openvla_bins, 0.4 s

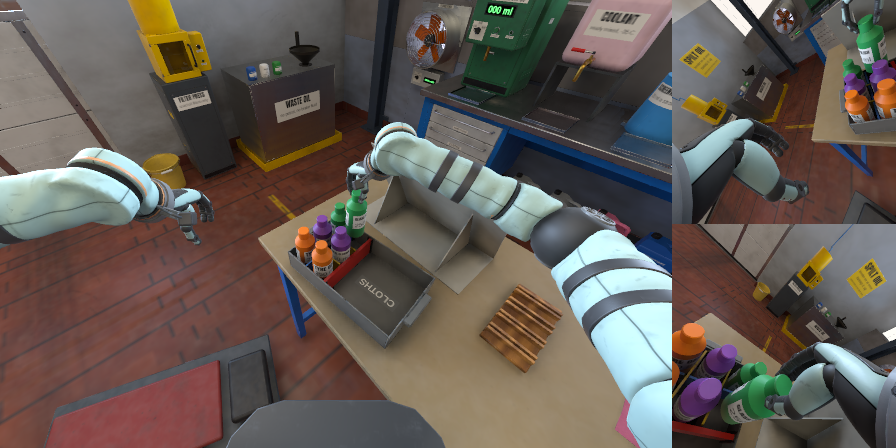R 53 -72 639, 0 68 73, -45 -65 61, 22, tips 12 22 104, 18 56 105, 4 56 104. L -259 8 495, 0 69 73, 0 73 -69, 46, tips 12 -10 104, 17 -69 105, 3 -68 106. Base. Head 0 45. Camera 1498, 0 -69 -73

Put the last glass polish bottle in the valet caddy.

129 132 131 128 128 128 22 129 132 126 128 126 127 128 127 128 128 128 128 128 128 128 146 128 128 128 128 128 128 128 128 128 128 128 128 128 128
